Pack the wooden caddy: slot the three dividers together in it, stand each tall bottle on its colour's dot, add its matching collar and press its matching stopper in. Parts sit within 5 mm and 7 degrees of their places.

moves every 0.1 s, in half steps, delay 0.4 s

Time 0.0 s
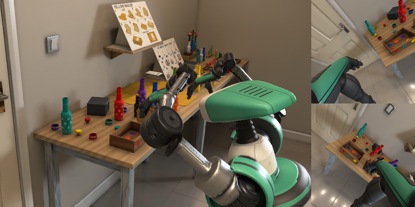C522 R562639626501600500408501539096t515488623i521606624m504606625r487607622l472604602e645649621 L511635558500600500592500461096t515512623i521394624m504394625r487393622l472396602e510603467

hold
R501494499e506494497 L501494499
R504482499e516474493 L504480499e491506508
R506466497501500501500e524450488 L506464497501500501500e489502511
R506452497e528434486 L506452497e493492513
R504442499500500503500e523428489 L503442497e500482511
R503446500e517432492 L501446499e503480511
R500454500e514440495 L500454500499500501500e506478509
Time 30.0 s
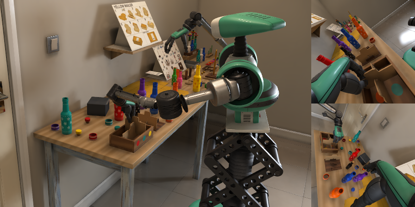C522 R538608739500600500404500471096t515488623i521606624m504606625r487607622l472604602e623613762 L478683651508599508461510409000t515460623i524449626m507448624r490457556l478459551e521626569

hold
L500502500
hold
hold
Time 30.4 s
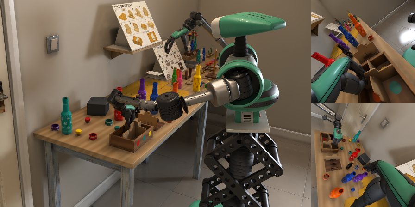C522 R538608738500600500404500471096t515488623i521606624m504606625r487607622l472604602e623613762 L478687651507599508461510409000t515460623i524449626m507448624r490457556l478459551e522628570

Ri501500500r500492501l500499501
Ri502500500m501500500r500462496l502480507
Rm502500500r502437471l505448499
Ri502500500r502446450l507437471
Rr502473451l505458452
Rr501495472
Rl500500484
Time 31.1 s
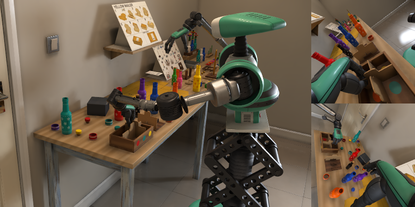C522 R538608738500600500404500471096t515488623i522605624m504606625r487582621l473593607e623613762 L478687651507599508461510409000t515460623i524449626m507448624r490457556l478459551e522628570

Rl501500498
R493508493t500505501i500491501m500494500r500500498l501500497 Lt502481492i497511495m498508496
R481524477500498500500t500511501i500486501m500489500r500500499 L500500500t500501500i500501500m500501500
R464546457500494500500t500511501i500486500m500488500 L500498500i500499500m500499500
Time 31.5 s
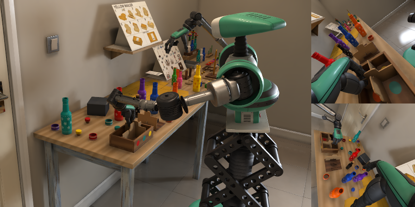C522 R538608738500600500404500471096t515488623i524605624m506606625r490540568l478539563e623613762 L478687651507599508461510409000t515460623i524449626m507448624r490457556l478459551e522628570

R449568438499488501500t500513500i500489500m500488500 Lt500501500i500498500m501498500
R437584427497480503500t500513500i500488500m500488500 L499500499t500501499i500498499m500498499
R435592421497470503500t500513500i500487500m500488500 Lt500502500i500497500m500497500
R433594420496460504500t500513500i500488500m500488500e468380492 Lt500506500i500491499m500495500r500502504l500500502
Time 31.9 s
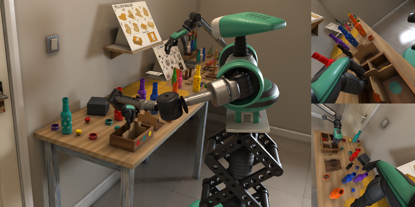C522 R536611736500600500404500470086t515495624i524594626m506598625r490540566l479539560e623612762 L478687651507599508461510409000t515462624i525448626m507447624r490457556l478459551e522628570

R433594420494450506500t500511500i500488500m500488500e434382484 Lt500505501i499492500m500495501l500501503
R432596421494446508500t500510500i500488500m501488500e401416479 L500486500t500502501i499495500r500502507l501502506
R430596423494444508500t500509500i500489500m501488500e380456477 L500464500m499498501r500500504l500501504
R429598421494448508500t500509500i500495500m500489500 L497434491500496500500r500500504
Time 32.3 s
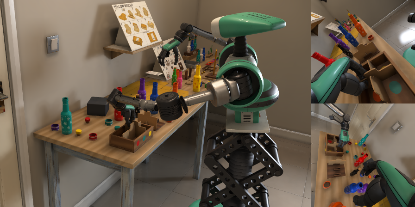C522 R523628721500600499411499455056t515511624i524579625m506584625r490540566l479539560e620594761 L478687651507599508461510409004t515464623i525445625m507444624r490457556l478459551e522628570

R430598420496454507500t500509500i500497500m500495500 L495408477497490500500l500500502
R433596423497464508500t500503500m500496500 L489400452497478500500r500500502e505452436
R437594424498474507500t500504500 L483406425494464500500r500500502e517450414
R447584437497484506500t500507498i499495499m500494498r500500499l500500499 L479426406494452500500l500500501e528458403
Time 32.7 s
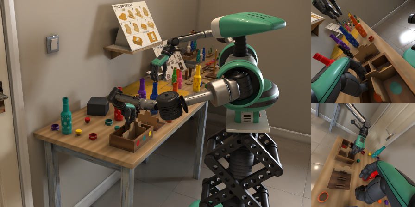C522 R509647705498600495433495426029t515523624i524565626m507569626r490540566l479539560e597582756 L478682651507599508461510409013t515467624i524439625m507439625r490459562l478460556e521625568

R462568453499490504500t500502500i499500500m500499500r500501500l500501500 L480446405493446501500r500501501l500500501e538468404
R478544474i500501500m500501500l500501500 L480464408493442501500r500501501e544474413
R492520489l500500501 L481474409493440501500l501500501e546476421
L477480402493440501500e551476426
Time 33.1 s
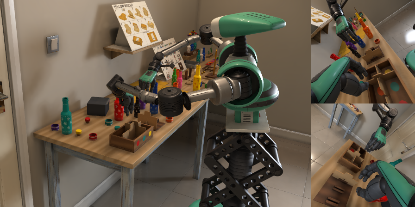C522 R498664691496600493450492414020t515528624i524563625m507564626r490540566l479539560e579587751 L476666642505600507474508404013t515467624i524439625m506439625r490459565l478460558e522618557

Rr500499500 L476486392494442503500e553480431
L473490384496450501500e553486440
L472494382497462503500e552492450
L475500396497476503500e539496465
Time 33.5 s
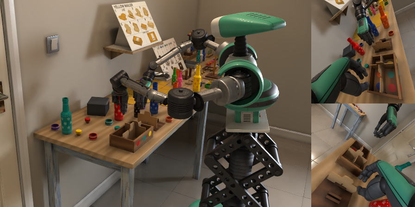C522 R492674684495600492454491412018t515531624i524563625m507563625r490541566l479539560e570592746 L471657621502600503519503402013t515467624i524439625m506439625r490460566l479460559e533611536

L481502421499486501500
L489504452
L495502477
hold
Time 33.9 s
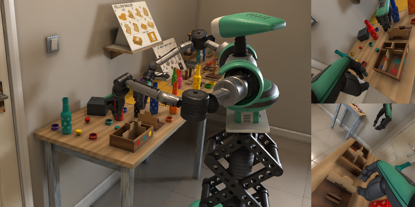C522 R492674684495600492454491412018t515530624i524563625m507563625r490540566l479539560e570592747 L465655598500600501549501413013t515467624i524439625m506439625r490460566l479460559e544609525

hold
L501498501
hold
hold
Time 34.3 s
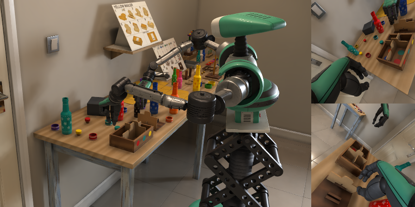C522 R492674684495600492454491412018t515530624i524563625m507563625r490540566l479539560e570592747 L463656589499600501552501415013t515467624i524439625m506439625r490460566l479460559e546609523

R501526496499498499500t500505500i500495500m500495500
R503552492e478514486
R502566493t500505500i500495500m500495500e468508476
R499556499499500501500t500505500i500495500m500495500e472494474
R500534500t500505500i500495500m500495500
Rt500505500i500494500m500495500
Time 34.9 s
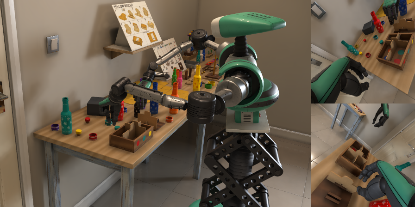C522 R493678684495600492455490411014t515532625i524561626m507561625r490540566l479539560e568595745 L463655589499600500552501415013t515467624i524439625m506439625r490460566l479460559e545609523

Rt500505500i500494500m500495500
Rt501508497i499496498m499497498l500500499
R500500500t503523490i497490495m499490494r500501498l500500497
Rt505536479i495484490m498484489r500500497l501500497
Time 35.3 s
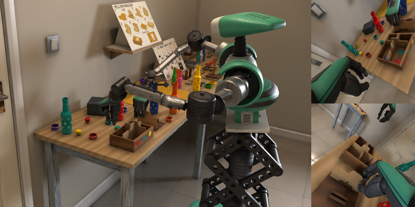C522 R492687683495599491455490411002t515538625i524555626m507555625r490540566l479539560e565594742 L463655589499600500552501415013t515467624i524439625m506439625r490460566l479460559e545609523

Rt506538477i495481490m498482489r500500497
R500488500t505538477m498481488r500500497l501501497
R501466499m498482489r500500497e510482504
R501436499t505537478i493481491m498481489r500500497e521476513
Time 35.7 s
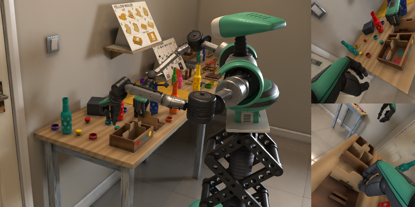C522 R492687683495599491455490411000t515541624i524553625m507553625r490540565l478539558e565594742 L463655589499600500552501415013t515467624i524439625m506439625r490460566l479460559e545609523

R500406500i494480490r500500497l500500498e532468519
R501388501501494499500e534466517
R499372501503484500500r500501497l500501498
R500378500
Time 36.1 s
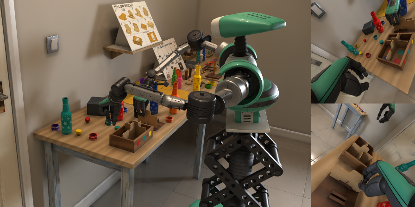C522 R492683683495599491455490411000t515542624i525553625m506553625r490540561l479540555e567591743 L463655589499600500552501415013t515467624i524439625m506439625r490460566l479460559e545609523

R500388500500502500500e528464506
R500414500497524497500r500501498l500501498e532466508
R501446501499542496500e532464505
R500470500499552496500e528464500
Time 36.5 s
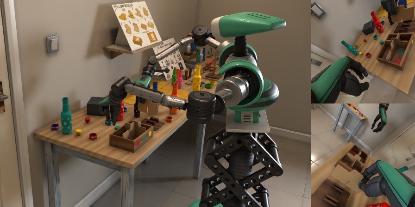C522 R493660683495600492461491408000t515542624i522553625m506553625r490541558l479541553e573584745 L463655589499600500552501415013t515467624i524439625m506439625r490460566l479460559e545609523

R500480500497552497500r499502499e524458493
R500486500497546497500e520460489
R500490500499534499500e513466487
R500496500500522497500e506478489
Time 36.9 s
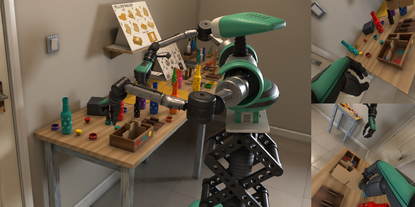C522 R493645683496600492444491417000t515542624i522553625m506553625r490542556l478542551e579577746 L463655589499600500552501415013t515467624i524439625m506439625r490460566l479460559e545609523

hold
hold
hold
hold
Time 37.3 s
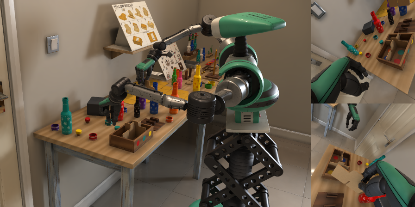C522 R493643683495600491423491436000t515542624i522553625m506553625r490543556l478542551e582570744 L463655589499600500552501415013t515467624i524439625m506439625r490460566l479460559e545609523

hold
hold
R500500497
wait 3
R501498501 B500501500
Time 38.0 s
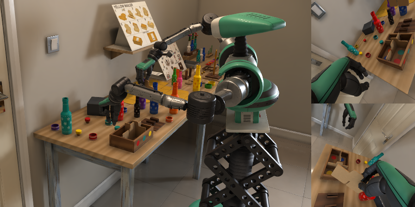C522 R493642683496600492422492438000t515542624i522553625m506553625r490543556l478542551e582570744 L463655589499600500552501415013t515467624i524439625m506439625r490460566l479460559e545609523

B503509500
B508522501
Rt505536479 B512532501
B511531501
B507519501
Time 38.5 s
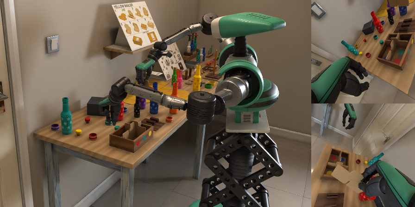C522 R493642683496600492422492438000t515542624i522553625m506553625r490543556l478542551e581569743 L463655589499600500552501415013t515467624i524439625m506439625r490460566l479460559e545609523

hold
hold
hold
hold
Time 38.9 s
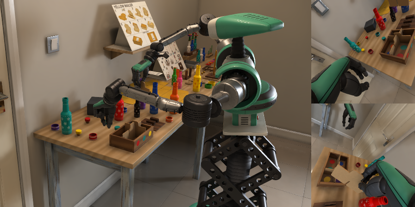C522 R485643671496600492422492438000t514542624i522553625m506553625r490543556l478542551e575570733 L456656577500600501552501415013t515467624i524439625m506439625r490460566l479460559e539609512

hold
hold
hold
hold
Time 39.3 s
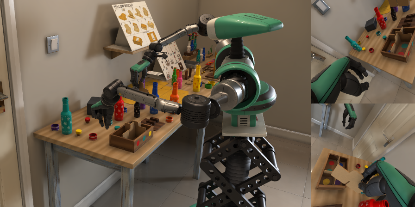C522 R487642674496600491422491438000t514542624i522553625m506553625r490543556l478542551e575570733 L457655579499600500552501415013t515467624i524439625m506439625r490460566l479460559e539609513

hold
hold
B499499503
B492493514
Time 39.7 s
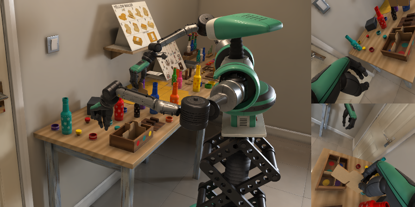C522 R486643671496600492422492438000t514542624i522553625m506553625r490543556l478542551e575569733 L456656577500600501553501415013t515467624i524439625m506439625r490460566l479460559e539609512

B483484531
B473474548
B468469559
B466466562
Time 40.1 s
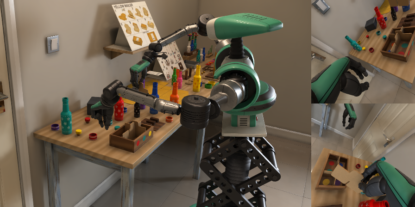C522 R486643672496600492422492438000t514542624i522553625m506553625r490543556l478542551e574570733 L457656577499600501553501415013t515467624i524439625m506439625r490460566l479460559e541609512

B468468559
B474474548
B483484533
B493493514
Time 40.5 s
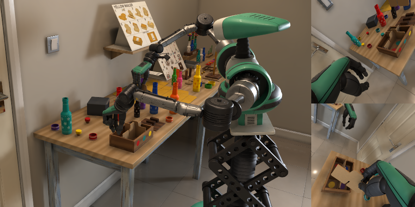C522 R493642663497600491432492428000t514542624i522553625m506553625r490543556l478542551e572569736 L477655565499600500564501423013t515467624i524439625m506439625r490460566l479460559e572609513

hold
hold
hold
hold
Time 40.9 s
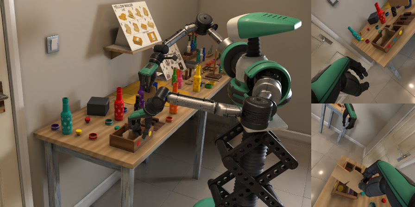C522 R501642657498600491441491420000t514542624i522553625m506553625r490543556l478542551e570569738 L497655558499600500573501431013t515467624i524439625m506439625r490460566l479460559e593609516

hold
hold
hold
Rt504536480
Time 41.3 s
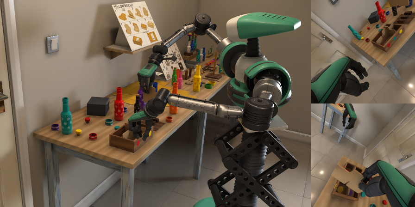C522 R499643656498600491441492420000t514542624i522553625m506553625r490543556l478542551e570569738 L495656557499600500573501431013t515467624i524439625m506439625r490460566l479460559e592609516

B503499495
B509496483
B518492467
B526488453
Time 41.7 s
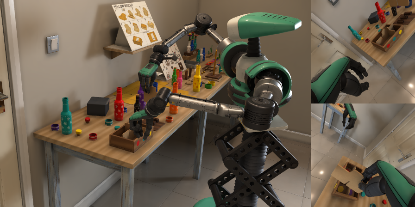C522 R500642656498600491441492420000t514542624i522553625m506553625r490543556l478542551e570570738 L496655558499600500573501431013t515467624i524439625m506439625r490460566l479460559e592609516

B532485444
B533484441
B531485445
B525488454
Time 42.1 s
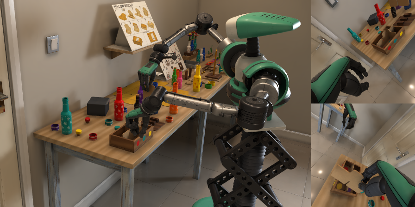C522 R497642665497600491436492424000t514541624i522553625m506553625r490543556l478542551e572569745 L487655567499600501568501427013t515467624i524439625m506439625r490460566l479460559e577609522

B518492467
B508496483
hold
hold
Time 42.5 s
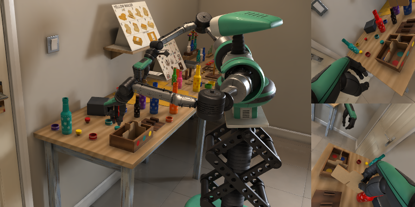C522 R488643693497600491425492435000t514541624i522553625m506553625r490543556l478542551e576570758 L463656597500600500556500417013t515467624i524439625m506439625r490460566l479460559e547609537

hold
hold
hold
hold
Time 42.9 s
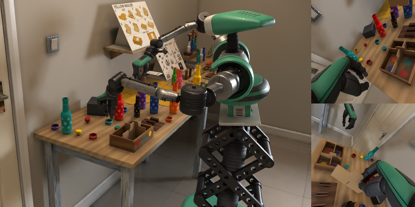C522 R488643700496600491422492438000t514541624i522553625m506553625r490543556l478542551e577570761 L459656606500600500552500415013t515467624i524439625m506439625r490460566l479460559e542609540

hold
hold
hold
hold
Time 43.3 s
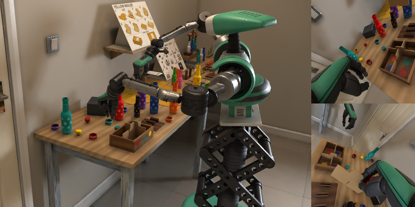C522 R488643700496600492422492438000t514541624i522553625m506553625r490543556l478542551e577570761 L459656606499600500552501415013t515467624i524439625m506439625r490460566l479460559e542609540

R501476501
R504452504
R520436517
R541440536
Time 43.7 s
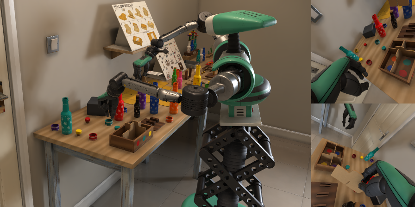C522 R488642700496600492422492438000t514541624i522553625m506553625r490543556l478542551e577569761 L459655605499600501553501415013t515467624i524439625m506439625r490460566l479460559e542609540

R570450563
R591462582
R603476592
R605486591
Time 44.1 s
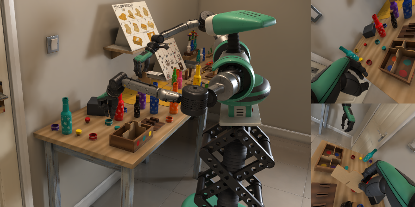C522 R491633702496600492422492438000t514542624i522553625m506553625r490543556l478542551e584568764 L459655605499600501552501415013t515467624i524439625m506439625r490460566l479460559e542609540

R599494585
R591498576
R573500563
R555502547
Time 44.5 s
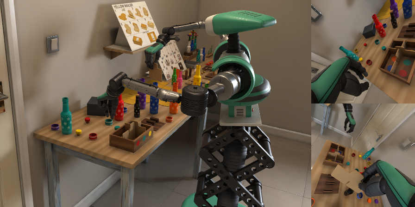C522 R509626719495600492422491438000t514542624i522553625m506553625r490543556l478542551e608583776 L459655605499600501552501415013t515467624i524439625m506439625r490460566l479460559e542609540

R531502526
R513502510
hold
hold
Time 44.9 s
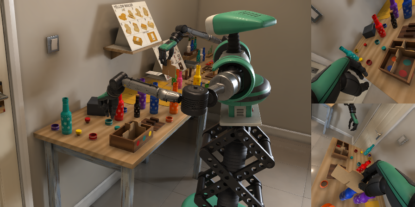C522 R524625732494599492422490439000t514542624i522553625m506553625r490543556l478542551e618608779 L459655605499600501552501415013t515467624i524439625m506439625r490460566l479460559e542609540

hold
hold
hold
R501500501
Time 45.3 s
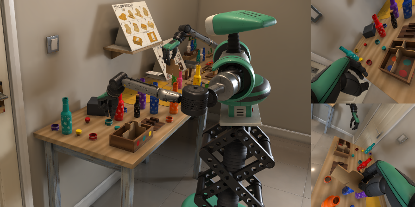C522 R528626736495600493422492438000t514542624i522553625m506553625r490543556l478542551e619616778 L459655605499600501553501415013t515467624i524439625m506439625r490460566l479460559e542609540

hold
hold
hold
R500498500
Re490516498
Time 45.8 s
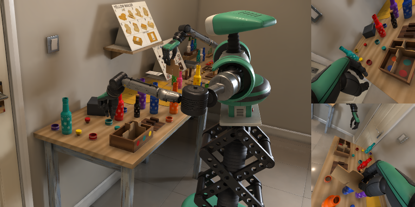C522 R528626736495600493422492438000t514542624i522553625m506553625r490543556l478542551e620616778 L459655605499600500552501415013t515467624i524439625m506439625r490460566l479460559e542609540

Re483532497
Re475542494
R499500499e473544493
Re468548490
Re470542490
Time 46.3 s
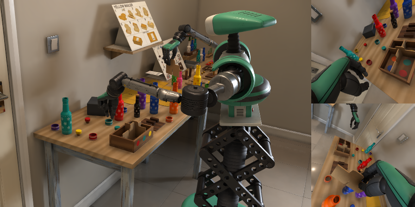C522 R528626736495600493422492438000t514542624i522553625m506553625r490543556l478542551e618619778 L459655605499600500552501415013t515467624i524439625m506439625r490460566l479460559e542609540

hold
Rt503535480i496479489
hold
hold
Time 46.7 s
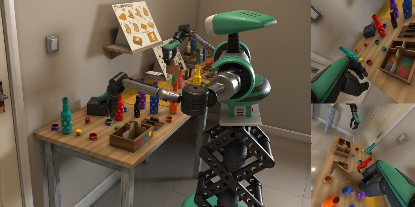C522 R528626736495600493422492439000t514542624i522553625m506553625r490543556l478542551e612629776 L459655605499600500552501415013t515467624i524439625m506439625r490460566l479460559e542609540

Ri495482491m499481488
R500500497
R489498480 L497492486500496500500
R477498459500498500500 L493482467500488500500
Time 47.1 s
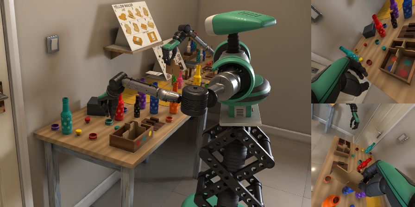C522 R528626736495600493421492439000t514541624i524552625m506553625r490543556l478542551e612629776 L459655605499600500552501415013t515467624i524439625m506439625r490460566l479460559e542609540

R463496436e459466509 L491476453500476500500
R454498422500496503500e425498495 L491478453500466500500
R446498410500494503500 L491476453500458500500
R442500400500492503500 L489474452500454500500
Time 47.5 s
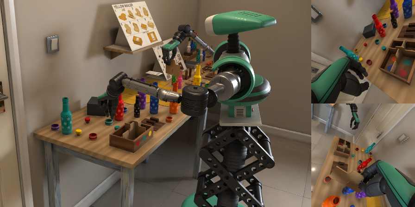C522 R527626734496600493422492438000t514541624i524552625m505553625r490543556l478542551e610625777 L459654604499600500554501416013t515467624i524439625m506439625r490460566l479460559e543609539

R441502396500492503500 L489474452500460500500
R442504395501490504500t505535481 L489476452500474500500
R441506396501486504500 L493480465500486500500
R441508396500484506500 L497490480
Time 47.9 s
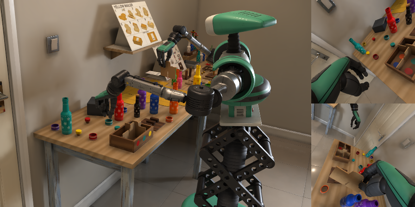C522 R517626718496600493424492436000t514541624i524552625m505553625r490543556l478542551e592628774 L457650594499600500573501432013t515467624i524439625m506439625r490460566l479460559e548607536

R442512397500482506500
R443514399501480507500
R443518399501478507500
R443522399501478507500
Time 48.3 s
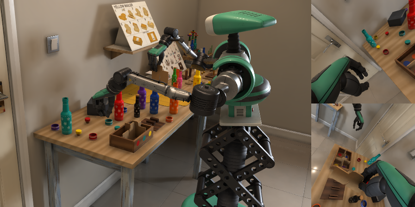C522 R505627698495600493429491430000t514541624i524552625m505553625r490543556l478542551e570631763 L455645586499600501584501445013t515467624i524439625m506439625r490460566l479460559e550606534

R443528399501480507500
R443530402500482506500
R443536404500482506500
R445544406500484506500
